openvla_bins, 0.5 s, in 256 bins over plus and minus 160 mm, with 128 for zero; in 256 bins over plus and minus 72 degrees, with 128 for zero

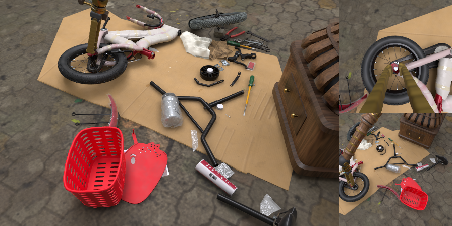R -398 -337 1458, -32 64 70, 15 -70 70, 23. Camera 1033, 1 -67 -74

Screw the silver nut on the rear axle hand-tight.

128 128 128 156 75 68 43
